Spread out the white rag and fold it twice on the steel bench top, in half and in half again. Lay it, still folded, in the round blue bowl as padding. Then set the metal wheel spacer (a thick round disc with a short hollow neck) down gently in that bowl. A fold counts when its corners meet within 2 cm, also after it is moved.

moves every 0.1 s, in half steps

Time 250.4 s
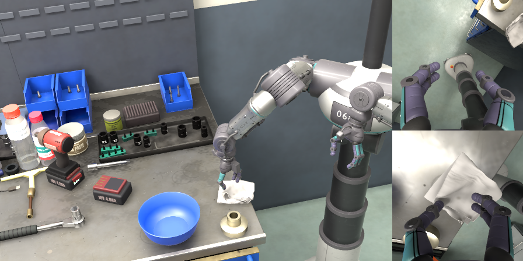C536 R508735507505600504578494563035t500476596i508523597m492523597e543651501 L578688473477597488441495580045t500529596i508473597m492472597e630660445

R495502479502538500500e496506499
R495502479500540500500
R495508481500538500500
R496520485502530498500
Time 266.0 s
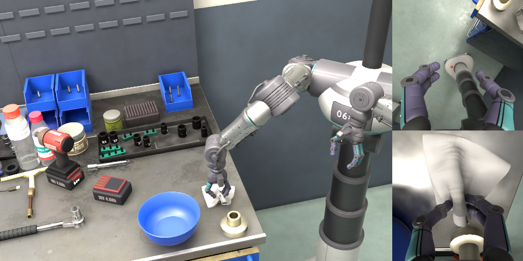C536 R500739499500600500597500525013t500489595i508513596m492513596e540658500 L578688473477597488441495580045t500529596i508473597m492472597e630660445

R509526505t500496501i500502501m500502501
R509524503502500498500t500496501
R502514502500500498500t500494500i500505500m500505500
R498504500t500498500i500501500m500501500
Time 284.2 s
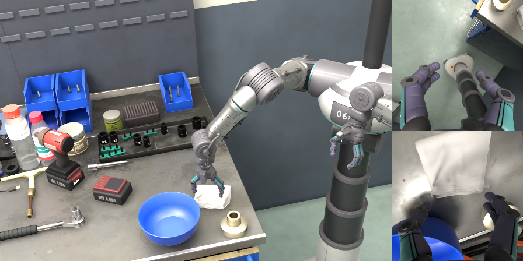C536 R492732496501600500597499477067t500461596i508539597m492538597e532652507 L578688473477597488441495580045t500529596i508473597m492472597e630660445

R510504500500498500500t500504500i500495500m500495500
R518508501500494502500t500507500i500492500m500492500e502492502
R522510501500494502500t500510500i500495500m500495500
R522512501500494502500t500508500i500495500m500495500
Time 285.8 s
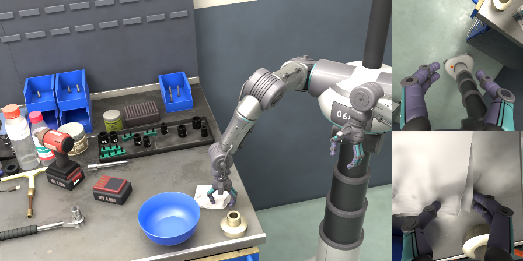C536 R502743496501600500599499487040t500473596i508525597m492525597e533655505 L578688473477597488441495580045t500529596i508473597m492472597e630660445

R496500501499500496500t500503500i500497500m500498500
R496500501t500504500i500497500m500497500
R496500501499500494500t500511498i500492499m500492499
R496498503498500490500t500517495i500487497m500486497
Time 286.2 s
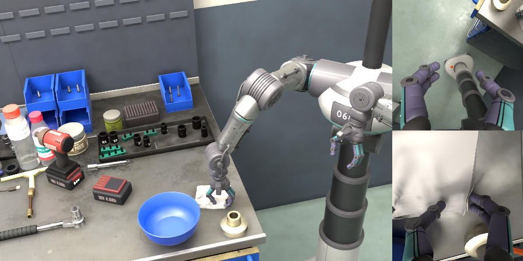C536 R502743496505600499599495487025t500482595i508518596m492518596e532655506 L578688473477597488441495580045t500529596i508473597m492472597e630660445

R494498503498500488500t500518494i500486496m500486496
R494500501500500490500t500513496i500488497m500489497
R496500501500498490500t500504501i500495500m500495500
R496498501498500490500t500499502i500499501m500499501
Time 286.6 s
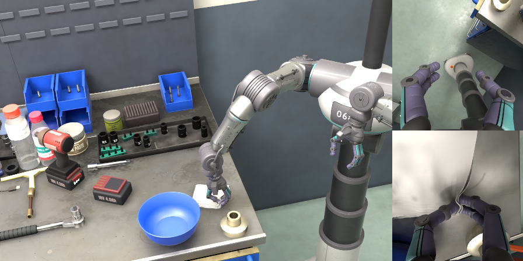C536 R501743496511599499599489488000t500496591i508507593m492507593e529657507 L578688473477597488441495580045t500529596i508473597m492472597e630660445

R496498501498500488500t500496503i500502502m500502502
R496498501498500488500t500493503i500504502m500505502
R496500501498500490500t500491503i500506502m500507502
R496500501498500490500
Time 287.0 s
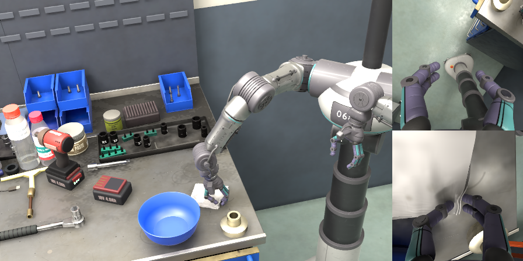C536 R500743496520598498597480488011t500489594i508511596m492512596e526659509 L578688473477597488441495580045t500529596i508473597m492472597e630660445

Rt500494502i500504501
Rt500493502i500503501m500503501
R500502500501500508500t500492502i500503500
R502502500503500518500t500492502i500502500
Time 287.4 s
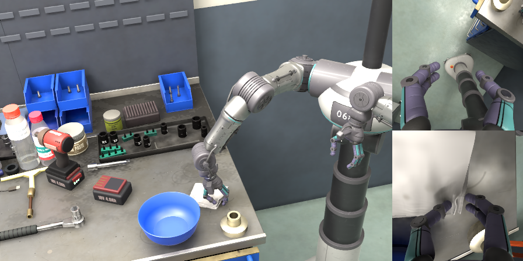C536 R499743496518598498598482488017t500486595i508515597m492515597e526659509 L578688473477597488441495580045t500529596i508473597m492472597e630660445

R502504500504500524500t500492502
R502504502501500522500t500491502i500502500m500502500
R502498502500500514500t500488502i500504500m500504500
R500488500501500506500t500491502i500502500m500502500
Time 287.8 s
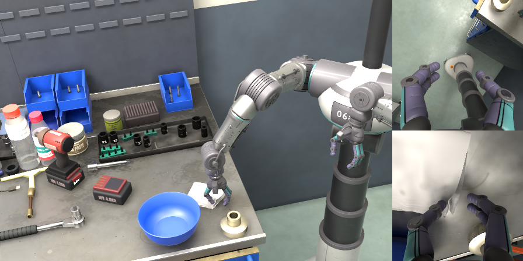C536 R500742496506600499599494487026t500480596i508517597m492517597e530656507 L578688473477597488441495580045t500529596i508473597m492472597e630660445

R500476500t500490500i500504500m500504500
R500464500i500507500m500507500
R500458500t500497499i500509500m500509500
R500462500e507470509
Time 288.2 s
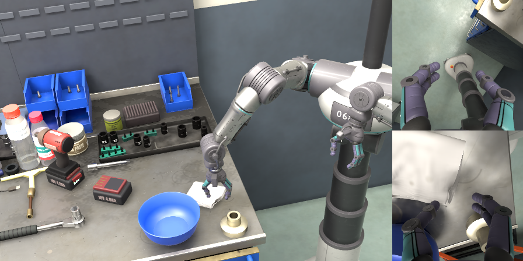C536 R500735496505600499599495487042t500471596i508525597m492525597e533651507 L578688473477597488441495580045t500529596i508473597m492472597e630660445

R500476502t500501500
Rt500501500
hold
hold
R496500503505486503500t500503500i500497500m500497500
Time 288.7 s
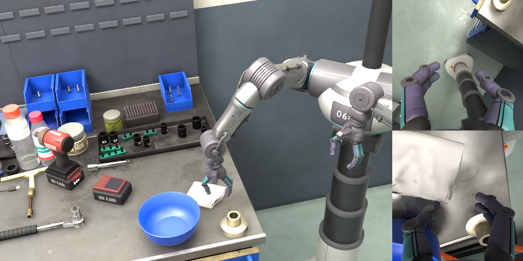C536 R500733496505600499599495487044t500472596i508527597m492527597e533649508 L578688473477597488441495580045t500529596i508473597m492472597e630660445

R493500505509472505500t500505500i500496500m500496500
R493500507511466506500t500501500i500499500m500499500e514510486
R493502509511464506500t500504500i500497500m500497500e516510485
R493502509511464506500t500500499i500499500m500499500e516512485
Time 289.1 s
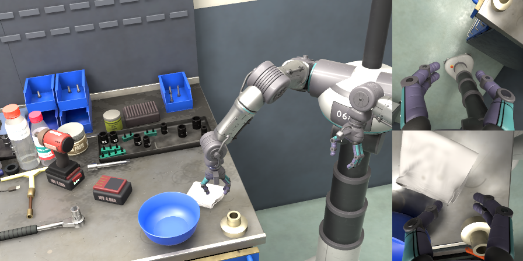C536 R498733498500600508599499511038t500475596i508525597m492525597e535650505 L578688473477597488441495580045t500529596i508473597m492472597e630660445

R491500509511466506500e516512485
R493500507509466507500t500499500m500501500
R493500507509466507500
R493502509511466504500
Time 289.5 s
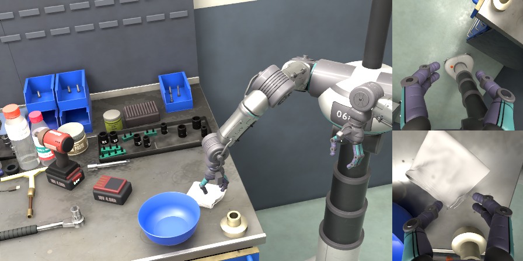C536 R496733499493599514593502536038t500475596i508524597m492524597e538652503 L578688473477597488441495580045t500529596i508473597m492472597e630660445

R493502509511466506500
R493500509511466506500e517508489
R493500509511466506500
R493500507511466506500
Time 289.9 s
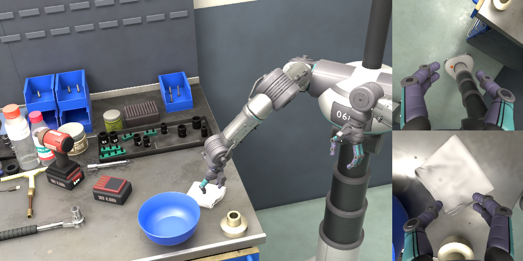C536 R495734502484597520581501559038t500475596i508524597m492524597e541653501 L578688473477597488441495580045t500529596i508473597m492472597e630660445

R491500509511466506500
R491502509511466506500
R493502509509466507500e511506492
R493502509509466507500
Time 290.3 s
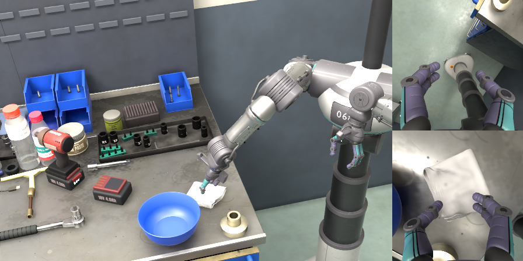C536 R493734503475594522566499575038t500475596i508524597m492524597e543654500 L578688473477597488441495580045t500529596i508473597m492472597e630660445

R493504509511466506500
R493508509511466504500
R493510509511466504500
R493518509509470505500
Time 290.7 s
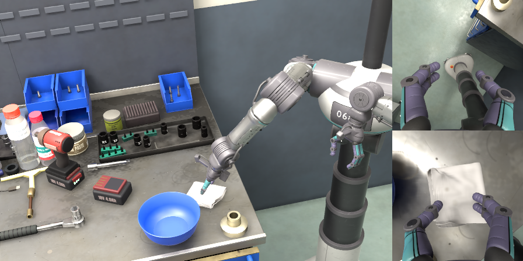C536 R491735505465591522541494591038t500475596i508524597m492524597e543655500 L578688473477597488441495580045t500529596i508473597m492472597e630660445

R495526507507476505500e499522494
R497534505505486503500e501530492
R500534502t500502500i500498500m500498500e499532492
R500522500502500500500t500504500i500497500m500497500
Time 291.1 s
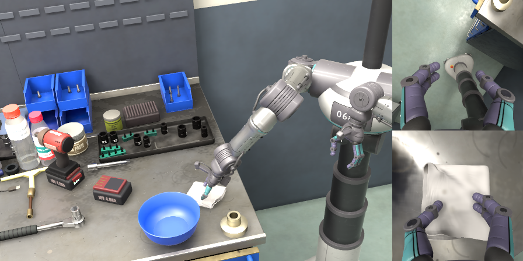C536 R490741506460589521530492595038t500475596i508524597m492524597e542661498 L578688473477597488441495580045t500529596i508473597m492472597e630660445

Rt500510498i500492499m500492499
R500502500504500497500t500517495i500487497m500486497
R500502500506500497500t500518494i500485496m500484496
R500500500506500499500t500515494i500487496m500486496
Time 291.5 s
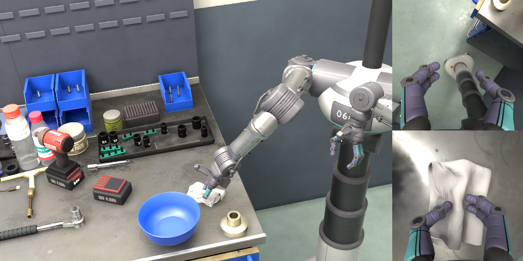C536 R490743506461589523530489595011t500491592i508512594m492513595e543663498 L578688473477597488441495580045t500529596i508473597m492472597e630660445

R500500500506500499500t500509497i500491498m500490497
Rt500503500i500496500m500495499
R500500500504502499500t500504500i500496500m500495500
R500500500506502497500i500495499
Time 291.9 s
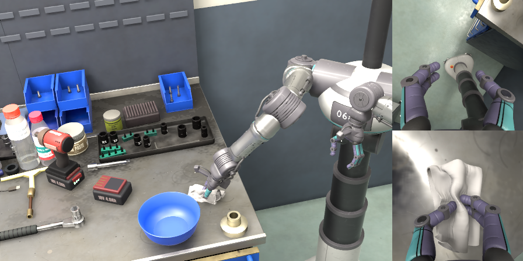C536 R490743506462589526531485594003t500494592i508508595m492509594e544664497 L578688473477597488441495580045t500529596i508473597m492472597e630660445

R500500500506500497500t500507498i500493498m500493498
R500500502504500499500t500510496i500491497m500490497
R500500500504500499500t500510495m500490496
R500500500506500499500t500511495i500490496m500489496
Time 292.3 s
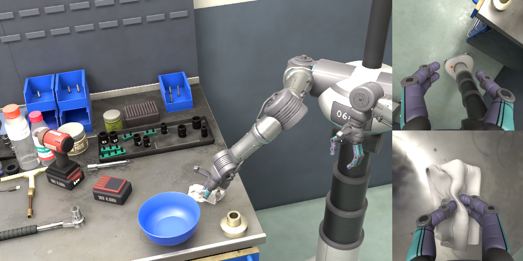C536 R490743506463588530531481593002t500494593i508507595m492509596e545666496 L578688473477597488441495580045t500529596i508473597m492472597e630660445

R500502500506500499500t500511494
R500502500504500497500m500488495
R500500500504500497500i500489495
hold
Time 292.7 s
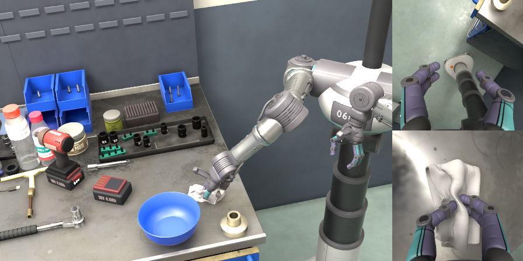C536 R490743506465588533530478593002t500495593i508507595m492509596e546667496 L578688473477597488441495580045t500529596i508473597m492472597e630660445

hold
hold
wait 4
R500486502
R500472502
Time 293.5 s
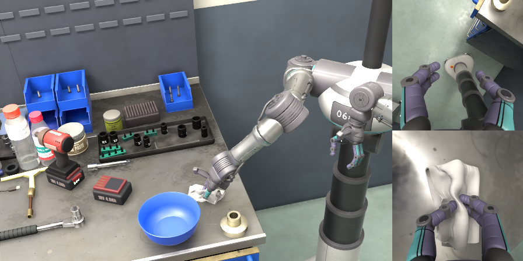C536 R490742506465587533530477592002t500495593i508507595m492508596e546666496 L578688473477597488441495580045t500529596i508473597m492472597e630660445

R500466500t500512494
R500464500
R500464500
R500466500
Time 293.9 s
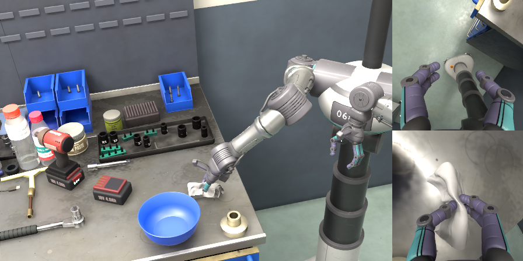C536 R490734506465587533530477592002t500495594i508507596m492509596e548661496 L578688473477597488441495580045t500529596i508473597m492472597e630660445

R500480500
hold
R500498500
hold
hold
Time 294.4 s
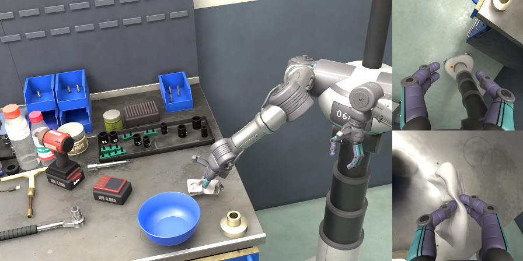C536 R490732506465587533530477592002t500495594i508507596m492509596e548659497 L578688473477597488441495580045t500529596i508473597m492472597e630660445

hold
R500468502
R500434500500498500500
R497422494500494500500
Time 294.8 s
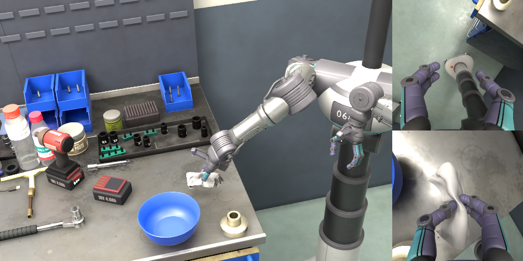C536 R490723506464588533529477593002t500495594i508507596m492509596e550654497 L578688473477597488441495580045t500529596i508473597m492472597e630660445

R490428489500488502500
R480448475500478502500
R474472464500468500500
R471490458500464500500m500487494
